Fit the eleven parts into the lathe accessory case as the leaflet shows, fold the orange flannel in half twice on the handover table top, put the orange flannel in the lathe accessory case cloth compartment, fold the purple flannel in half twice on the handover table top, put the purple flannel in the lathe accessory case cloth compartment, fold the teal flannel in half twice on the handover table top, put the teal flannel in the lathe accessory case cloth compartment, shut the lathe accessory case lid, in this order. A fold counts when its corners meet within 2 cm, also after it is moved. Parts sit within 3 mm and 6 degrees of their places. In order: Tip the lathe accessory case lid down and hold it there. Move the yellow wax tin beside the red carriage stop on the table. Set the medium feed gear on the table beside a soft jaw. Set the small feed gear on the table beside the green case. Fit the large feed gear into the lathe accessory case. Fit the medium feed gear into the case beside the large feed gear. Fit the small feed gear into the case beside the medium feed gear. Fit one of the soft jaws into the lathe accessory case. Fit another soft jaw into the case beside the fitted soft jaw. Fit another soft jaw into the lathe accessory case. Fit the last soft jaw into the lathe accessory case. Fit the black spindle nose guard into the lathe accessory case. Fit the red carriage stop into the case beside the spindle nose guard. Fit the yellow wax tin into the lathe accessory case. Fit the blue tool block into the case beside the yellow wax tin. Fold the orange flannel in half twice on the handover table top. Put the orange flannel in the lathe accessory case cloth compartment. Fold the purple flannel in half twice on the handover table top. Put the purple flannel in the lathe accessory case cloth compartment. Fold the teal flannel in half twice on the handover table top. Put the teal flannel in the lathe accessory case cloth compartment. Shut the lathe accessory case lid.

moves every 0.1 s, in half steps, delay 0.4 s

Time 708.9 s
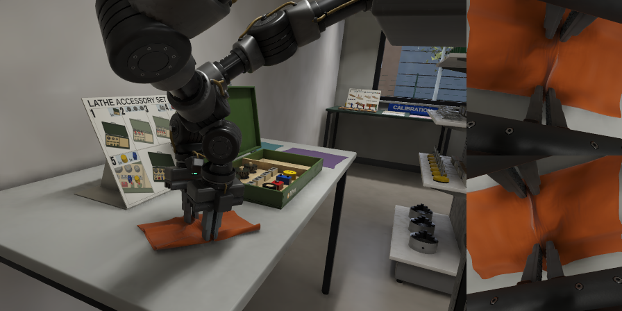C513 R485584440507599488414500449009e525476464 L497584421492599513586500551007e475487363

hold
hold
R500506500500500500500
hold
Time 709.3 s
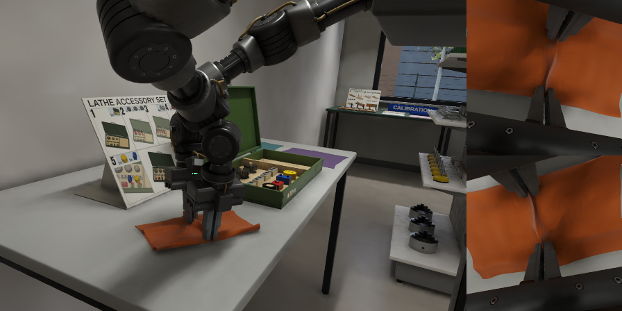C513 R485584440507599488414500449004e525476465 L497584421493599512586500551005e475487364

hold
R502494500 L498492500
R502480500 L498480500
R500470502 L498468502e486480500
R497464504498502500500 L498464502500502500500e486478502
R497458504498504500500 L496458501502504500500e484474501
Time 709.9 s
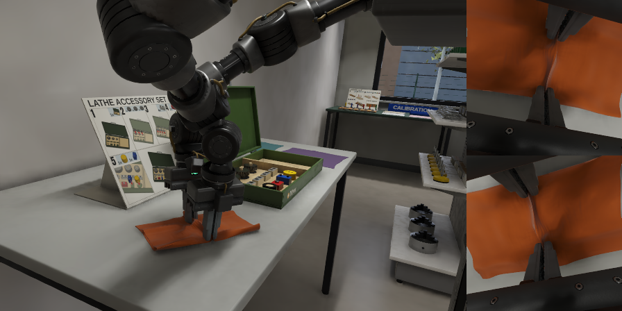C513 R485584440508599488414500449004e525476464 L497584421493599512586500551003e475487364

R497452506500506500500 L493454503500506500500
R495450507500508500500 L489450504500508500500
R493448509500508498500 L487450506500508500500
R492448511500508498500 L487448508500508500500
